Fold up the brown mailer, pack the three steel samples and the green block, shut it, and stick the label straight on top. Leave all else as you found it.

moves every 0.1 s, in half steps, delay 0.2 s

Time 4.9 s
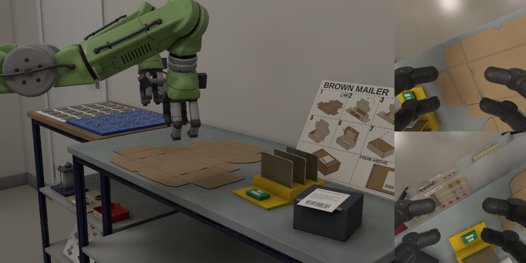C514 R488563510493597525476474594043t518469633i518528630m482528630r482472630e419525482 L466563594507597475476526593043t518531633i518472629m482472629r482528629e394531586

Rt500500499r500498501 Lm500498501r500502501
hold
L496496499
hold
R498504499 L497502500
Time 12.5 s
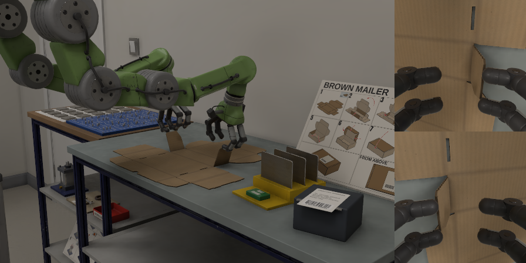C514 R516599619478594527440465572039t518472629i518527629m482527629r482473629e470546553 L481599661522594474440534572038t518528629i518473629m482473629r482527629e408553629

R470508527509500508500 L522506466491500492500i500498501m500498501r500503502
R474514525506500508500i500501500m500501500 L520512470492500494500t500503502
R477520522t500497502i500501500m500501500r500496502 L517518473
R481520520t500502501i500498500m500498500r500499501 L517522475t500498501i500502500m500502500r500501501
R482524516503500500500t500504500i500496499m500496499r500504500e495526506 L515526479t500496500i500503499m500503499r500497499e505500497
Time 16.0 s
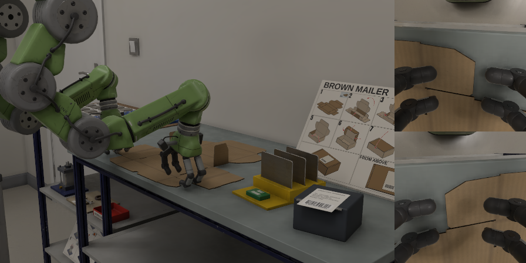C514 R485613574483597520438474574046t518469631i518531630m482531630r482469631e432567520 L431612639517597480438526574047t518532631i518469631m482469631r482531631e369572598

R497498497
L500500500
hold
hold
hold
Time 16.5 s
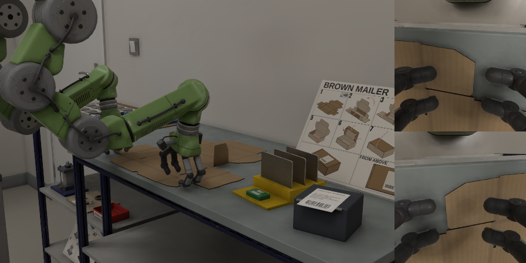C514 R485612574483597520438474574046t518469631i518531630m482531630r482469631e432567520 L431612639517597480438526574047t518532631i518469631m482469631r482531631e369572598

R498512499 L498512499
R499524502 L500524497
R494520508 L505520491
R486508514 L513508484
R480504518 L515504479
R479502519 L515502479
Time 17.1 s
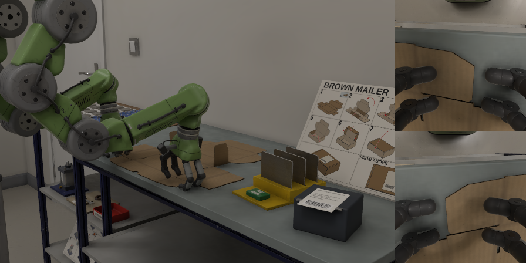C514 R485615575484597520438474574046t518469630i518531630m482531630r482469630e432568520 L431615639517597481438526574047t518532630i518469631m482469631r482531630e369573598

R487496513 L511496483
R490488510 L507488488t500497501
R492480506 L506480489
R489470507t500507499r500505499 L506470489t500493499r500494499
R487466507t500508498r500507498 L507466488t500491499
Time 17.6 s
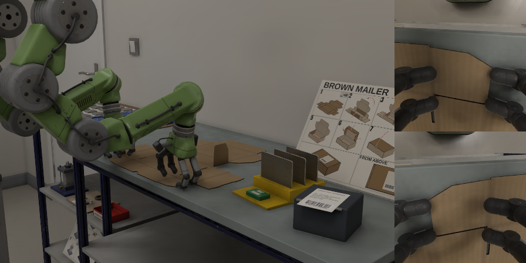C514 R482614578484597519438475575052t518463632i518531630m482531630r482464632e432568520 L434614636516597481438525575051t518537632i518469631m482469631r482536631e369573597

R484464510t500509498 L508464484t500490498r500492498
R482466516505500504500t500510497r500508498 L514466480495500496500t500490498r500492498
R479468519508500506500t500510498r500508498 L517468475492500494500t500490498r500492498
R475472524510500510500 L520472472488500493500t500490498r500493498
R474478525510500510500t500508499r500505500e503502503 L522478469488500493500r500494499e498478499
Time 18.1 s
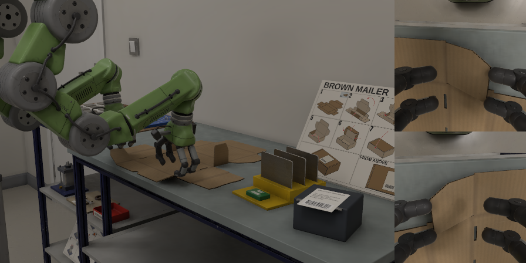C514 R481606579484597520438475574050t518465631i518531630m482531630r482466630e432565521 L435606634517597481439525575049t518535631i518469631m482469631r482534631e370569598

R473484527510500510500 L522484469488500493500
R472488529510500510500t500502501r500499502 L524488468489498491500t500498501r500501502
R472492529508500509500t500499502r500497503 L524494468489498491500t500501502r500504503
R470498530509500508500t500497503r500495504 L524498468489500491500t500503502r500506503
R472506529509500508500t500496503r500493504 L522504469491500492500t500504503r500507504
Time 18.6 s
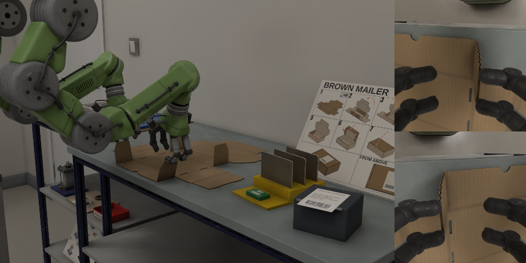C514 R475599587477593527440464572040t518475628i518531630m482531630r482475628e434565522 L441599627523593473440536572040t518525628i518469631m482469631r482524628e370564598

R474512525508500506500t500497503i500499500m500499500r500494504 L521510471494500495500t500503503i500502500m500502500r500506504
R478518521t500497503r500493504 L519518474t500504503r500506504
R482516522503500503500t500500501i500497500m500497500r500502500 L519518477497500497500t500500501i500503500m500503500r500499501
R483526517t500502499r500504498 L514526480t500498499i500502499m500502499r500496498
R484536513t500504498i500495499m500495499r500508497 L510536482t500495498i500505498m500505498r500492497
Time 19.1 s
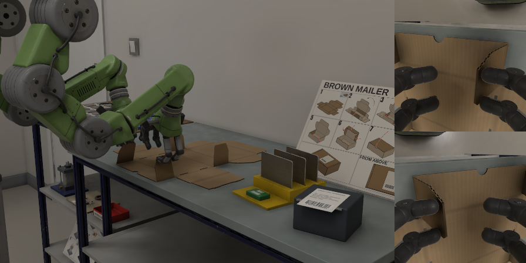C514 R469601594474591532442459570043t518471631i518530630m482530630r482469632e433569523 L447601620526591468442541570042t518529631i518470631m482470631r482531632e371566597

R491546505495500496500i500496498m500496498 L503546490506500502500i500505498m500505498r500493497
R498550499492500491500t500504499i500495498m500495498r500506498 L498552499511500506500t500496498i500505498m500505498r500495498
R498548499487500487500t500504499i500495499m500495499r500504499 L500548500514500511500t500497499i500505499m500505499r500496499
R497540500486500486500t500504499i500495499m500495499r500504499 L500538497516500513500t500497500i500505499m500505499r500496499
R497524500489500491500t500497502i500502502m500502502r500496502 L500522497511500509500t500504502i500498502m500498502r500505502
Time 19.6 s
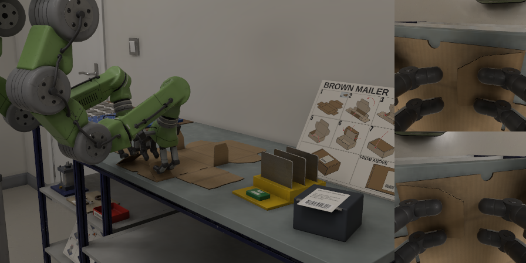C514 R467611596476593528440463571032t518477629i518524629m482524629r482478629e432572522 L449612617524593471441537572030t518523629i518476628m482476628r482522628e370570596

R500506497497500497500t500492503i500506502m500506502r500493502 L497506497t500508503i500494502m500494502r500507502
R502470494508502506500t500491504i500506502m500506502r500492503 L495470503492498494500t500509503r500508502
R509428489516502513500i500502501m500502501 L490428510484500487500t500508504i500497501m500497501r500506503
R518400484514500511500t500490503i500505500m500505500r500493501 L486402520487500487500t500510504i500495501m500495501r500507502
R529404480t500495500 L484406533t500505500r500504500
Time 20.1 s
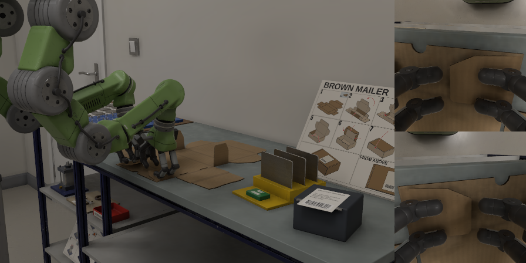C514 R467613596480595523439469573037t518474630i518526630m482526630r482475630e432572523 L449613618519595476439531573036t518527630i518474630m482474630r482525630e371570596

R556436479500500500500t500499499r500497500 L489436561500500500500t500500498i500496500m500496500
R585468481497500497500t500503498 L496468587502500504500
R604490484495500496500 L502490605505500507500
R606498483494500495500 L503498608506500505500
R604506479492500494500 L498506607509500505500
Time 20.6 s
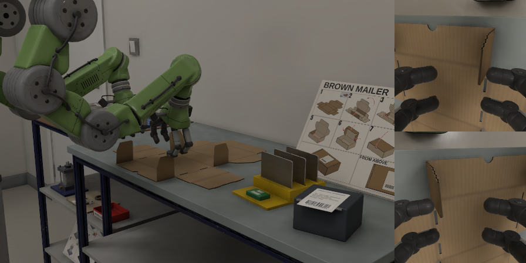C514 R481594591477593528441463572047t518468631i518531630m482531630r482469631e442562528 L446594633523593472441537572047t518532631i518469631m482469631r482531630e378560605

R597514473492500494500t500501500i500499500m500499500r500501500 L490514601509500505500t500498500i500501500m500501500r500499500
R584530463494500492500i500497499m500497499r500504498e542482508 L478530590509500505500i500504499m500504499r500497499e519496544
R573548454495500493500i500498500m500498500r500502500 L467546582509500505500t500499500i500502500m500502500r500498500e508510535
R567560449495500493500t500503500i500498500m500498500r500502500e528506494 L459558575507498503500t500499500
R560562451495500493500t500501500r500500501e525514495 L461562567507498503500t500499500e499522517
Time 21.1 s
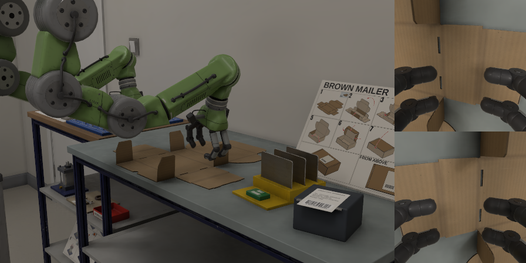C514 R506599584480595523439470573044t518469631i518530630m482530630r482471630e455558532 L445599659519595476439530574043t518530631i518471630m482471630r482529630e384558617

R541536469t500501500 L475538544
R514514486498502496500
hold
L498498496
hold
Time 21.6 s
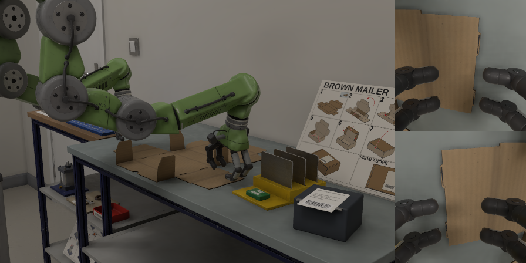C514 R517609576483596520438474574042t518471631i518529630m482529630r482471631e458559531 L439609671517596480438527574042t518529631i518471631m482471631r482529630e383561621

hold
hold
R499502502
hold
R498498499
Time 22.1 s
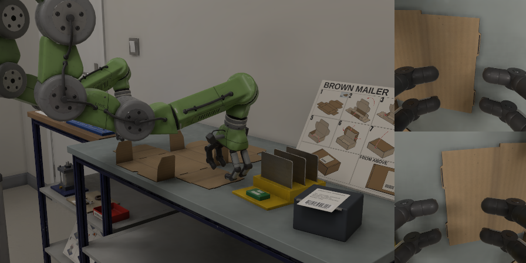C514 R517609576484597520438474574042t518471631i518529630m482529630r482471631e458559531 L439609670517597480438526574042t518529631i518471631m482471631r482529630e384561621

hold
hold
R498514499 L498514499
R500528500 L500526500
R500534500 L498534499
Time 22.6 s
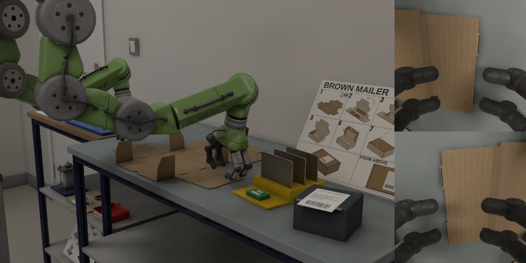C514 R517609576484597520438474574042t518471631i518529630m482529630r482471631e458560531 L439609670517597480438526574042t518529631i518471631m482471631r482529630e383561621

R500530503 L498530499
R494518508 L503520493
R486506511 L509506486
R483506515 L514506480
R485504516502498501500 L514504480
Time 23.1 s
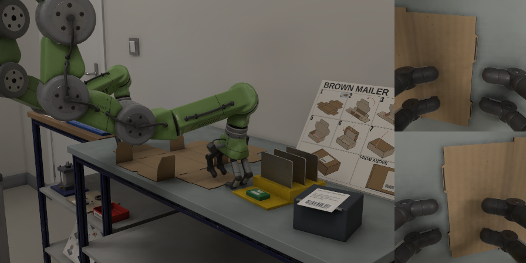C514 R517615577484597520438475575042t518471630i518529630m482529630r482471631e458562531 L439615670517597481438526574042t518529630i518471631m482471631r482529630e383563620

R488492511505498504500 L509492486495500496500
R492480506508500506500 L505480491492500494500
R493472505509500508500t500501500i500499500m500499500r500503499 L505472494491500492500t500499500i500502499m500502499
R491468505511500509500t500505498i500493498m500493498r500509496 L505468491491500492500t500495499i500507498m500507498r500491497
R487466507511500509500t500507498i500492498m500492498r500511496 L504466488489500491500t500490497i500513495m500513495r500485494
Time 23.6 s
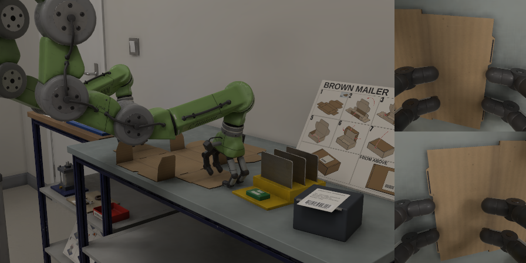C514 R515614580483596521438473574045t518468631i518529630m482529630r482468632e457562532 L441614667518596479438527574046t518533631i518471631m482471631r482532631e384563619

R486464511512500510500t500505499i500496499m500496499r500509497 L508466484488500490500t500489496i500513495m500513495r500483493
R482466516516500513500 L514468480483500486500t500494499i500504499m500504499r500489497
R479470519519500518500r500506499 L517472475480500484500t500501502i500495503m500495503r500498501
R478478521520500519500 L517478475480500484500t500500502r500499502
R475484524519498518500t500505500r500507499 L519484474480500484500
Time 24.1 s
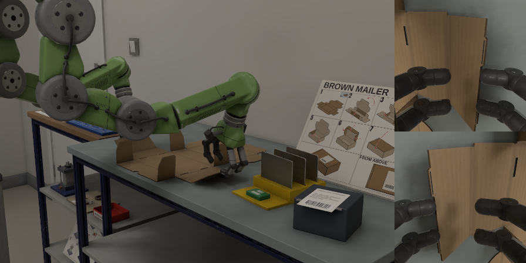C514 R513605581476592530441462571037t518469630i518522629m482522629r482470630e459559531 L443605666525592471441539571025t518525627i518483626m482483626r482524627e383558621

R474488525514498514500t500503501i500502501m500502501r500504501 L520488472484500487500t500499502i500497501m500497501r500501502
R474492525508500509500t500500502i500503501m500503501r500501502 L520492472491500492500i500497500m500497500r500503502
R474492525503500503500i500503501m500503501r500498502 L521492471498500499500t500502502i500497500r500504502
R479492519497500497500i500503501m500503501 L516494477503500505500t500502502m500497500r500505502
R510504482488500490500t500496502r500497502 L487504513511500512500i500498501m500498501
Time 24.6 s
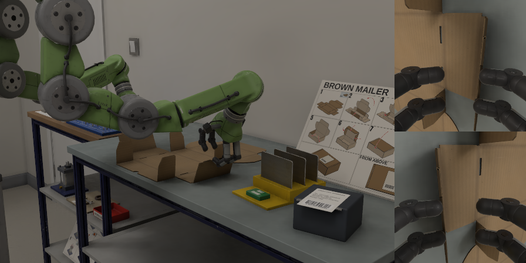C514 R509599587466585541445447565032t518476628i518524629m482524629r482476628e460559531 L447599660534585460446553565033t518525628i518476629m482476629r482522628e383556622

R541522446480500484500 L454520550519500515500t500502502i500498501m500498501
R549552437478500482500i500501500m500501500r500498501 L446552560522500518500
R538570451480500484500i500502501m500502501r500498501 L458572546520500516500t500501501i500498501m500498501r500502501
R520554472489500488500t500499500i500502500m500502500 L475556524512500510500t500501500r500502501
R507522488495500493500
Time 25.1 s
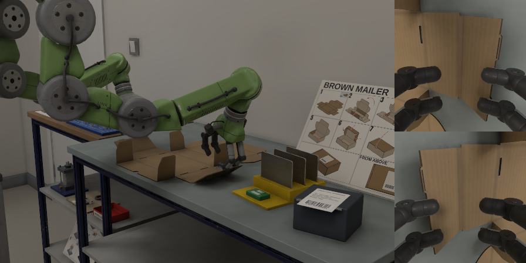C514 R514603581474592530441460570039t518472630i518527630m482527630r482473630e460558531 L442603666525592470441539571039t518528630i518473630m482473630r482527630e383557622

Ri500501500m500501500r500499500 Li500499500m500499500
L497498497
R498498499
hold
R496508505502500501500r500499500 L504508495r500501500
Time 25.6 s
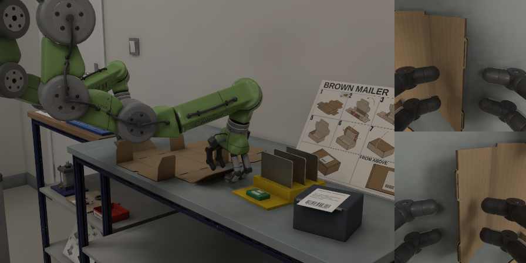C514 R516610577479595525439467572042t518471630i518529631m482529631r482471630e459561531 L439610670521594475440533573041t518529630i518471631m482471631r482529631e383560622

R489520514503500503500 L510520488497500497500
R481522523505500504500t500498500i500502500m500502500r500498500 L518524478495500496500t500502500i500498500m500498500r500502500
R473510530506500505500 L524512468494498495500
R467498538508500506500t500499500i500501500m500501500r500499500 L530498460492500494500t500501500i500499500m500499500r500501500
R456490544512500510500 L538490451489500488500
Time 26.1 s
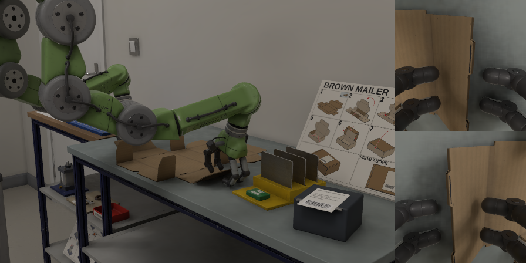C514 R514614580477594527440465572043t518471630i518529631m482529631r482470630e459563531 L441614667522594473440535572042t518529630i518471631m482471631r482530631e383562621

R460480542512500510500t500501501r500501500 L537478455489500488500
R471466533511500509500 L528466466489500491500
R476452527t500501500 L521452471t500499500r500499500
R472440529 L524440468
R464438538497500497500e490476515 L533438457503500503500
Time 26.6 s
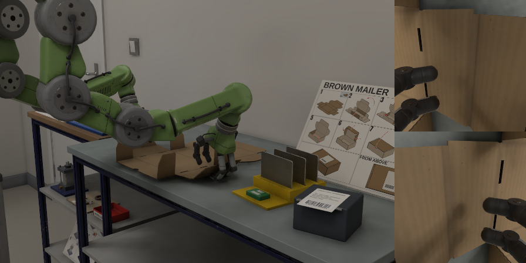C514 R506610590471589534442455568045t518469631i518530631m482530631r482469631e457564533 L450610657529589466443545569045t518531630i518470631m482470631r482531631e384561618

R455444549491500492500 L540446448509500508500t500500501i500502500m500502500r500498500
R450458555487500487500t500501500r500503500 L545460444514500511500t500500501i500501500m500501500
R448478558484500487500 L548478438516500513500t500499500r500497499
R446490560488500490500r500506499 L552488436512502510500i500499500r500494498
R448500558489498491500i500496499m500496499 L550500438511502509500
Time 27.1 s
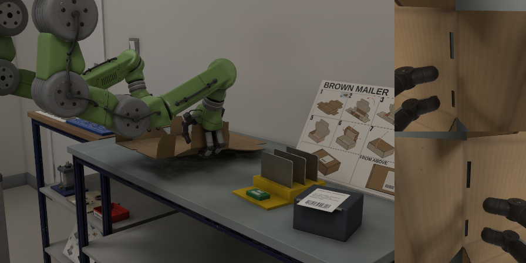C514 R496596602477593529440463571048t518466632i518530631m482530631r482465632e452559538 L459596646524593472440537571047t518534632i518471631m482471631r482536632e388554613

R459506544492500491500t500506498i500494498m500494498r500507498 L538506453509500508500t500495498r500492498
R477504525t500504498i500494498m500494498r500507497 L521504474t500496498r500495498
R502486494502500501500t500503499i500497499m500497499r500504498 L495482503498500499500t500498498i500499500m500498500r500497498
R532454461506500505500t500499500i500502501m500502501r500499500 L467452535495500496500e495508519
R541424446506500505500t500496501i500506502m500506502r500495502 L454422550497500495500t500502500i500499500r500502500
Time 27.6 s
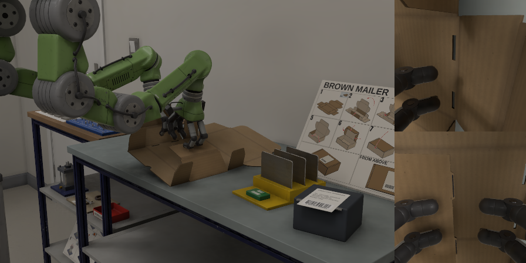C514 R487596613483596521438473574036t518473629i518525629m482525629r482474629e450558543 L469597635518596479438527573043t518529630i518470631m482471631r482528630e392553610

R536404452t500495501i500507502m500507502r500494502 L461404545t500503501r500503501
R522414469r500495502 L474414528r500503501
R510454485 L486456511499502502500r500502501
Rr500499500
hold
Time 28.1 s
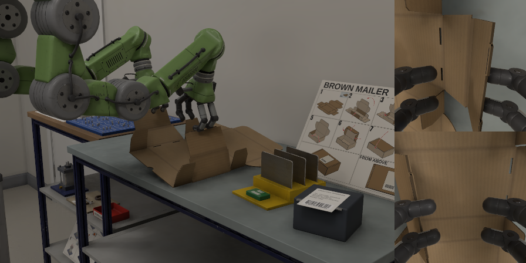C514 R495579603481595524439469573046t518469630i518531631m482531631r482469631e454549540 L461579644521595477439531573046t518531630i518469631m482469631r482530630e391547614

hold
L498498499
hold
hold
R501506498492498494500e495480503 L534514502505498504500i500501500m500501500r500499500e526492509
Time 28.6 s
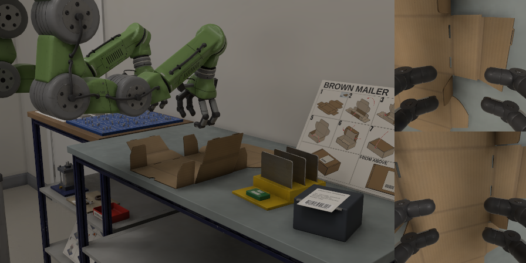C514 R495578603480595524439469573047t518468630i518532631m482532631r482468631e454547541 L461578644520595476439531573046t518531631i518469631m482469631r482531631e391545614

R505516497484498487500 L572530510509498508500t500498500i500505498m500505498r500495498e559496520
R508520496481498482500 L592540513511498509500t500499500i500502500m500502500r500498500e575498522
R508524496481498482500e495502509 L594544512511498509500t500495500i500505500m500505500r500495500e577504519
R508518496481498482500e491494514 L592536510512498507500t500498500i500500501m500500501r500500501e546498509
R505522494481500485500 L586538508513498506500t500497499i500504499m500504499r500496499
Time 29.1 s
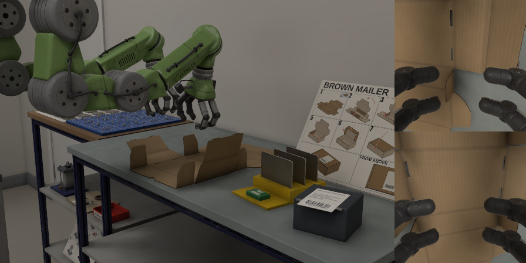C514 R496581602487598515436480574047t518468630i518532631m482532631r482468631e453545542 L472583646515597480437525574042t518530631i518472630m482472630r482528630e401544617

R502534494484500487500 L569552507512498504500t500499500i500502500m500502500r500498500
R499546494489500491500 L549566503509498502500t500496500i500505500m500505500r500495500
R498538499495498493500 L523570500i500504501m500504501r500496501
R498520499 L507560501t500496500i500505500m500505500r500495500
L497554500t500497500i500505500m500505500r500495500
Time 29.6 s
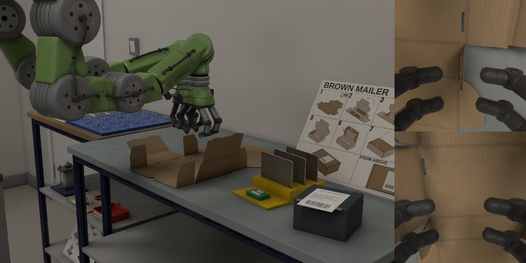C514 R499589601499600501434499575047t518468630i518532631m482532631r482468631e450547544 L492596649509599488435514574034t518526630i518475630m482475630r482525630e418543620

L497548500501500498500t500497500
L498530499t500497500
L498510499t500496500
Lt500499500i500504499m500504499r500496499
Lt500499500i500502500m500502500r500498500
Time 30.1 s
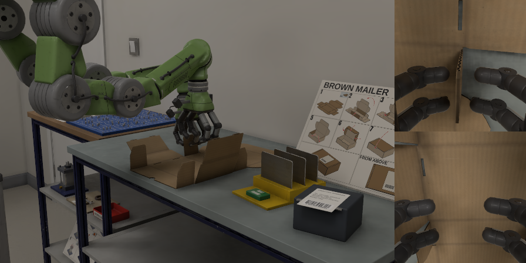C514 R499592601500600500434500575047t518468630i518532631m482532631r482468631e450549544 L493609649509599489435514575023t518521630i518482631m482482631r482518630e418547620

Lt500496500i500505500m500505500r500495500
Lt500495500i500504500m500504500
Li500505500m500505500r500495500
Lt500496500i500505500m500505500r500495500
Lt500496500i500505500m500505500r500495500
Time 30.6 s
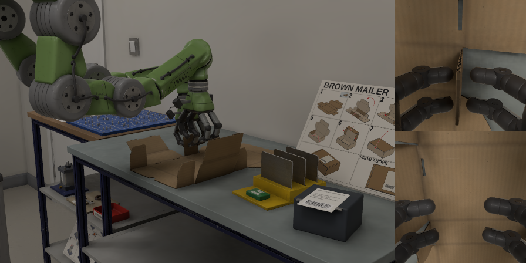C514 R499592601500600500434500575047t518468630i518532631m482532631r482468631e450549544 L493609649509599489435514575012t518515631i518487630m482487630r482513630e418548620

Lt500496500i500505500m500505500r500495500
Lt500496500i500505500m500505500r500495500
Lt500496500i500501500m500502500r500501500
Lt500496500i500499500m500499500r500501500
Lt500499499i500503498m500503498r500496498
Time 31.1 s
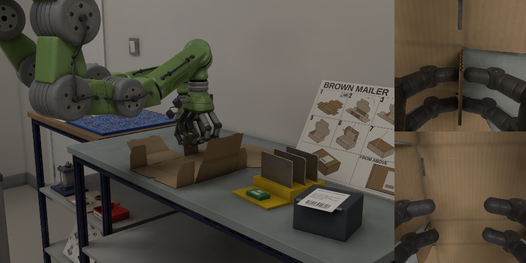C514 R499592601500600500434500575047t518468630i518532631m482532631r482468631e450549544 L493609649509599490435514575001t518509631i518493631m482493631r482508631e418548620

Lt500498497i500508496m500508496r500492496
Lt500495496i500512493m500512493r500488494
Lr500489494
R496500502 L496498502i500510494
R487512510500502500500 L487498510
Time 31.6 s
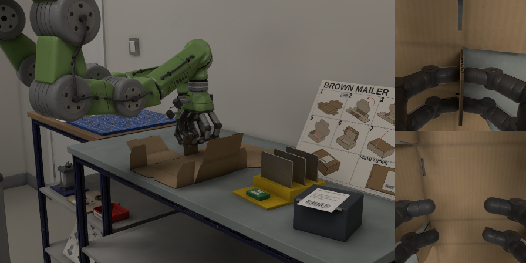C514 R499592601500600500434500575047t518468630i518532631m482532631r482468631e450549544 L493610649509599489435514575000t518508630i518494630m482494630r482508631e418548620

R478522518 L478498521
R473530524 L473498527500502500500
R473530527 L472498529
R471530526 L470498530
R473530524500502500500 L472498529
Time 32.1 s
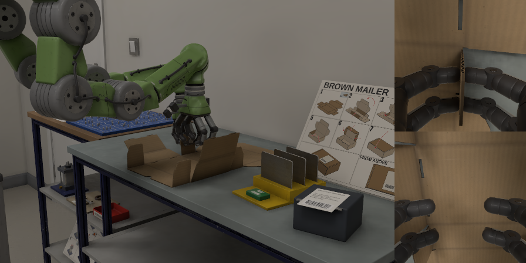C514 R495596604500600500435500576047t518468630i518532631m482532631r482468631e449551545 L490609652510599489435514575000t518508630i518494630m482494630r482508631e416549621

R471530526 L473498527500502500500
R474530525 L473498527
R473530524 L472498529
R474526523503502500500 L474498525
R483516515 L482498516
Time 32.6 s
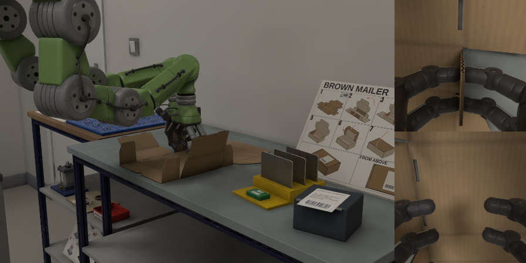C514 R488605612500600499435501576047t518468630i518532631m482532631r482468631e447557549 L482609661509599489436514576000t518508630i518494630m482494630r482508631e412550625

L493498505t500496497i500507496m500508496r500491495
Lt500499499i500503499m500503499r500497499
R498498496500500500500 Lt500501500i500499500m500499500r500501500
Lt500501500
Lt500502500i500498500m500498500r500502500
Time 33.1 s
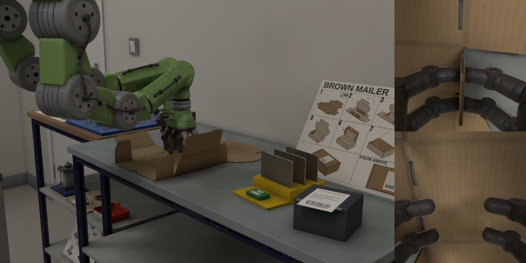C514 R486608615500600500436500577047t518468630i518532631m482532631r482468631e446558549 L479609664509599489436514576000t518509630i518494630m482493631r482508631e411550626

Lt500502500i500498500m500498500r500502500
Lt500506500i500493500m500493500r500506500
Lt500509500i500489500m500490500r500509500
Lt500507500i500491500
hold
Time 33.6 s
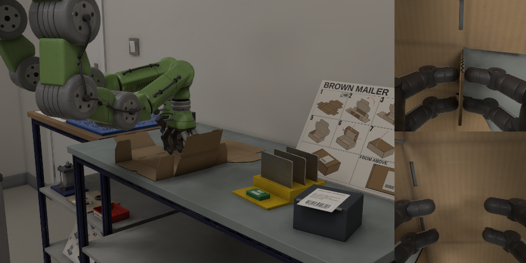C514 R485608615500600500436500577047t518468630i518532631m482532631r482468631e446558549 L480610664509599489436514576006t518512630i518490631m482490631r482512631e411550626

hold
Lm500499500
R498502499 L498492499t500501500i500498500m500498500r500501500
R498520499e503500503 L497454497t500503500i500497500m500496500r500503500e503494503
R498536499e500508500 L491416498t500502500m500498500r500502500
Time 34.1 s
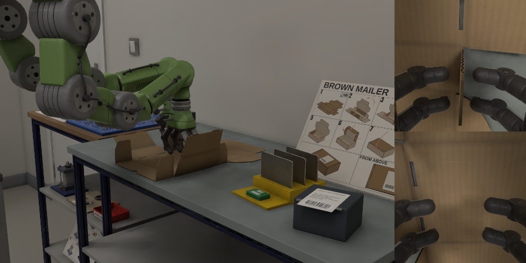C514 R485608615500600500436500577047t518468630i518532631m482532631r482468631e446558549 L480609664509599489436514576022t518520630i518481631m482481631r482519631e411550626

R500540497e501516498 L462414505495502496500t500504500i500495500m500495500r500505500
R500530497 L429436512491502492500t500501500i500498500m500498500r500502500
R498524499 L402460519486500489500t500505501i500495500m500495500r500505500
R496518499 L393472521483500489500t500501501i500499500m500499500r500501500
R498516499 L388486520483500489500t500505500i500495500m500495500r500505500
